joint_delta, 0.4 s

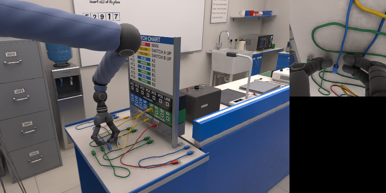R joints 80 13 -122 95 -74 -10 170, 615 -80 814, -8 -28 -96, 99 5 -10, 24, tips 0 -24 158, 15 23 160, -15 23 161. Torso joints 905. Base. Camera 182 -1051 1464, 55 76 -34, 80 -59 -2

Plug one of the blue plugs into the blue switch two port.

R496508498502505492494501t500500500i500501500m500500500 B500500500
